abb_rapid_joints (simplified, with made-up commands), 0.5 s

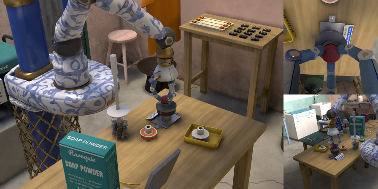R joints 28 38 57 120 -44 46 -93, 433 123 934, 0 1 -100, -85 52 1, 30, tips 0 -23 146, 20 12 146, -20 12 145. Torso joints 574. Base. Camera 1116 -973 1715, -51 70 -51, 82 57 -5
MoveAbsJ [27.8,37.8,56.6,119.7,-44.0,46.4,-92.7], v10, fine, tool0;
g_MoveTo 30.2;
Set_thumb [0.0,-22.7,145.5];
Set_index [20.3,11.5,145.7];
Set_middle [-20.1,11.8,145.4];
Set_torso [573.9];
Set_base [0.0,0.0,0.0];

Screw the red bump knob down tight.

MoveAbsJ [15.8,30.1,40.5,119.9,-29.8,40.1,-38.1], v150, fine, tool0;
g_MoveTo 15.2;
Set_thumb [0.0,8.0,126.9];
Set_index [-17.3,-9.5,116.0];
Set_middle [15.9,-9.1,117.5];
